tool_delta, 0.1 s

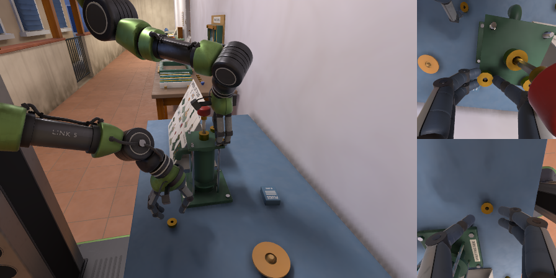R -100 476 436, 0 100 0, -98 0 -18, 40, tips 0 -29 145, 12 29 147, -12 28 146. L 37 311 563, 0 100 1, -23 -1 97, 20, tips 0 18 144, 12 -18 146, -12 -19 146. Base. Camera 1259, 1 49 87, 100 -1 0

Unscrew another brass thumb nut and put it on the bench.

R500500500500500500501t500499499i500500500m500501500 L503490481500500510503t500502500i500498500m500497500 B500500500
